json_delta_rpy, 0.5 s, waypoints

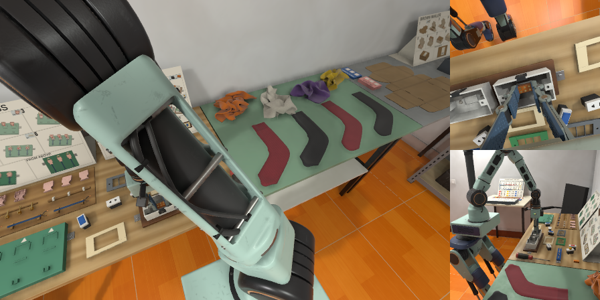R 369 193 48, 1 0 -100, -5 100 0, 29. Base. Camera -8 106 688, 60 -25 -76, -38 -93 0

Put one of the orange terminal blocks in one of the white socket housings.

{"arm": {"position": {"x": 0.8, "y": -0.2, "z": -4.4}, "rotation": {"roll": 0.1, "pitch": 0.0, "yaw": -0.2}, "grip": 0.28}, "base": {"forward": -0.1, "left": 0.0, "turn_left": 0.0}}
